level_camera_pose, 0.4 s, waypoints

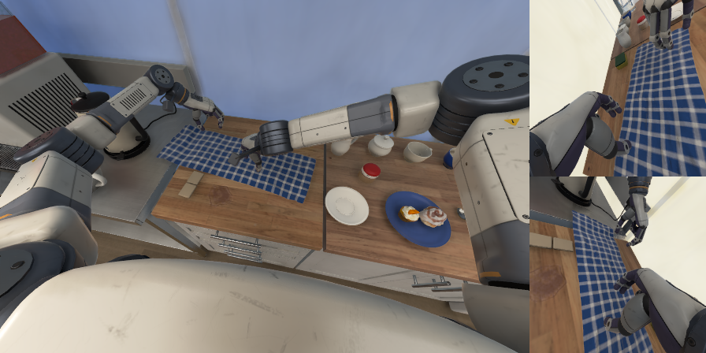R -41 474 386, 0 100 5, -52 -4 85, 55, tips 15 12 124, 24 81 125, 6 82 125, -10 40 66, -21 39 60. L -217 474 571, 4 100 3, -96 5 -27, 54, tips 15 -12 124, 24 -82 126, 6 -82 126, -10 -40 66, -22 -39 60. Base. Camera 589, 0 83 56, 100 0 0
R490618347500600505448496585055t500500500i500500500m500500500r500500500l500500500 L446618393504600503404505473054t500500500i500500500m500500500r500500500l500500500 B500500500

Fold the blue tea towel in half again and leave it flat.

R465630354500600500414500551055i500500501m500501500l500501499 L473631396500600500401500516054
